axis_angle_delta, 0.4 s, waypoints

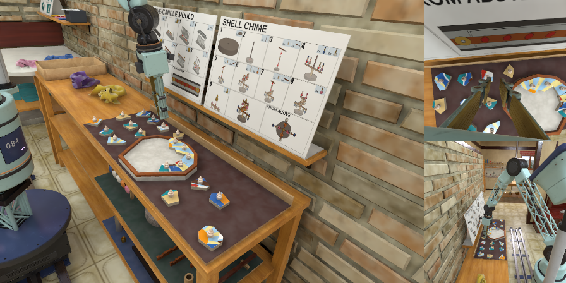R 723 96 107, 14 7 -99, 52 -86 1, 28. Base. Camera 975 -872 522, -4 88 -48, 99 8 7

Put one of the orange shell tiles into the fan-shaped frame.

position: -0.8 3.1 -2.1; rotation: 0.27 0.02 0.96 3.3
base: 0.0 0.0 0.0
